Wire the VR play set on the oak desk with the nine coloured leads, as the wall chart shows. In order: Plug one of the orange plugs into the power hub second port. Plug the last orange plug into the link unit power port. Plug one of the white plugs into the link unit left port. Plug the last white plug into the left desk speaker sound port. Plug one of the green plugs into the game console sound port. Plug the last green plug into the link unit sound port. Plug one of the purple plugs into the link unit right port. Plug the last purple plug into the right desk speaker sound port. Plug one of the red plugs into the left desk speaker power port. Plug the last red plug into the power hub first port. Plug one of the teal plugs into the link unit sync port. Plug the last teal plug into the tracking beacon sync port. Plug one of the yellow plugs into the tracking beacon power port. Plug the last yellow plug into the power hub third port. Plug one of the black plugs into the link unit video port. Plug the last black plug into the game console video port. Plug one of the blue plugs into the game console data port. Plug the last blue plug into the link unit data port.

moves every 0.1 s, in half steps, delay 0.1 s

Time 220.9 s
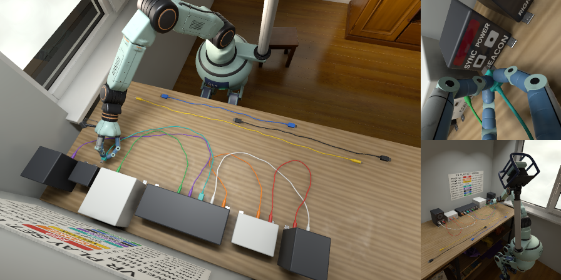C566 R380705326473557422517582554006t500496640i514504644m486504644e452617416

R494504481m537490470
R496500487t500505498i463490471
R497500488i463490470
R497500490
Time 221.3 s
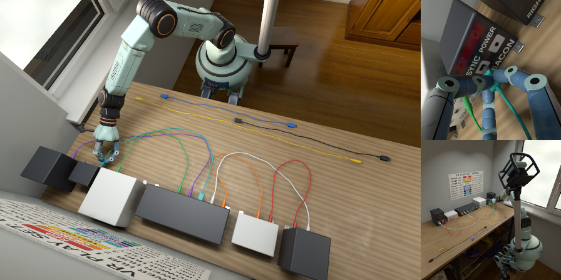C566 R379706322474557422516582554006t500496640i514504644m486504644e451619414

R498500492
R498498494t500504498
Ri463490471m537491471
R497500497
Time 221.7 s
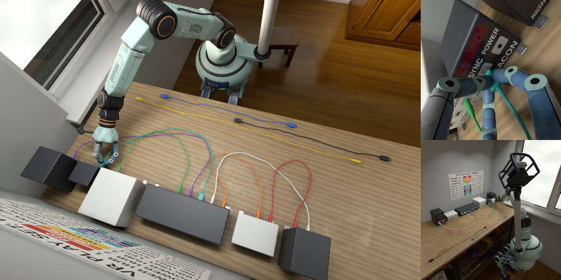C566 R379706321474557422516582554006t500496640i514504644m486504644e451619414

hold
hold
R496500495
R495500491t500503499
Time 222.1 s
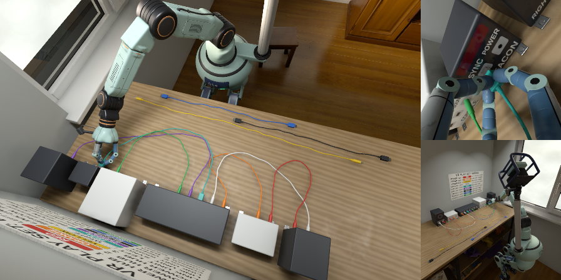C566 R379706321474557422516582554006t500496640i514504644m486504644e450620414

R495500489
R495500489i463491471
R495500489
R494502485t500502499i464491472m537491471
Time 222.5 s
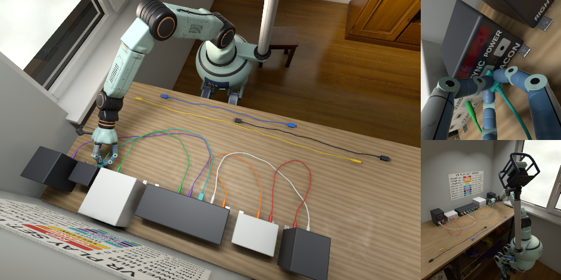C566 R378705320474557422516582555006t500496640i514505644m486505644e450620413

R493502483
R493502483t500501500
hold
Rt500512491i469485476m531485476
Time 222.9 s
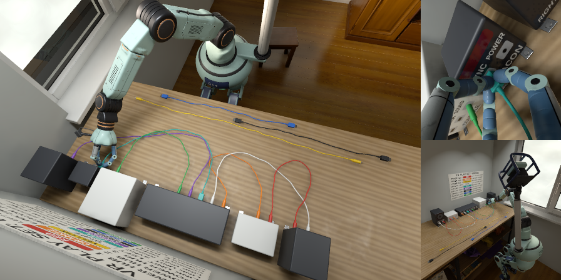C566 R378705319474557422516582555006t500497639i514504644m486505644e450621412

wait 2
R498500494t500506496i483492490m518492490
R499500498t500499501i499500500m501500500
R500498500t500497501i501501500m499501500
R501498502t500495501i503502500m497502500
